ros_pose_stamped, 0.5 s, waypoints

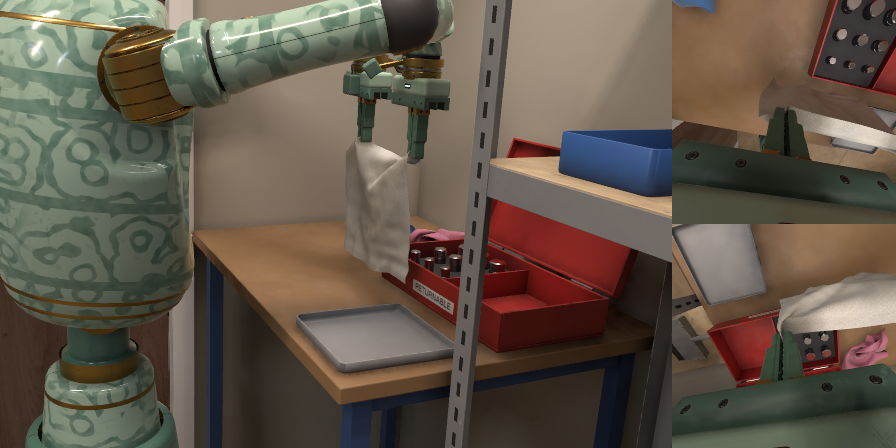R 504 -121 268, -1 0 -100, 0 100 0, 2. L 505 76 267, 0 1 -100, 0 -100 -1, 3. Base. Camera -108 -1176 449, 40 88 -25, 92 -40 5
right_pose: {position: {x: 0.5042, y: -0.1212, z: 0.2681}, orientation: {x: 0.000, y: -1.000, z: 0.002, w: 0.004}}
right_gripper: {position: 0.0019}
left_pose: {position: {x: 0.5047, y: 0.0760, z: 0.2668}, orientation: {x: -1.000, y: -0.001, z: 0.002, w: 0.003}}
left_gripper: {position: 0.0030}
base: {forward: 0.0000, left: 0.0000, turn_left: 0.000}

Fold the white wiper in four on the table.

right_pose: {position: {x: 0.4918, y: -0.1221, z: 0.2244}, orientation: {x: 0.004, y: -1.000, z: 0.006, w: 0.003}}
right_gripper: {position: 0.0000}
left_pose: {position: {x: 0.4923, y: 0.0765, z: 0.2239}, orientation: {x: -1.000, y: -0.001, z: 0.000, w: 0.003}}
left_gripper: {position: 0.0058}
base: {forward: 0.0000, left: 0.0001, turn_left: 0.000}
